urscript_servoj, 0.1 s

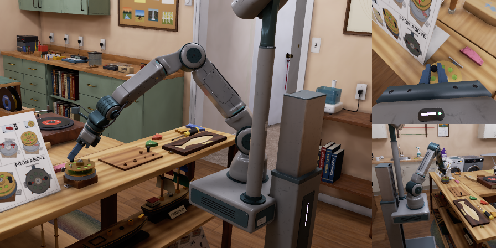R joints -34 35 30 95 126 -24 48, 444 546 117, 38 46 -80, 78 -63 0, 16. Torso joints 486. Base. Camera -832 1265 658, 67 -68 -28, -70 -71 4
servoj([-0.6014, 0.6144, 0.5267, 1.6660, 2.2018, -0.4127, 0.8359])
rq_move(218)
set_torso([0.486])
set_base([0.000, 0.000, 0.0000])

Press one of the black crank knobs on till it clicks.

servoj([-0.6130, 0.6242, 0.5159, 1.6615, 2.1922, -0.4076, 0.8476])
rq_move(255)
set_base([0.000, 0.000, 0.0002])
